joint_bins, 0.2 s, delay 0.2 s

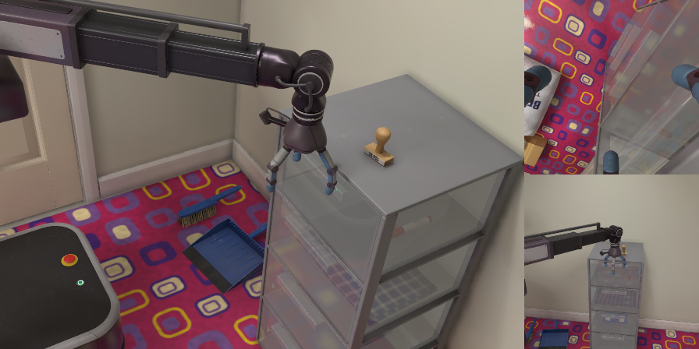R joints 43 148 148 0 -90 -43, 590 -500 188, 0 0 -100, 100 0 0, 120, tips 0 -68 147, 59 33 147, -59 33 147. Torso joints 618. Camera -42 -1296 1031, 43 64 -64, 86 -51 7

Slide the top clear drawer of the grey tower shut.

135 118 118 128 128 121 217 128 128 128 128 127 128 128 128 128 128
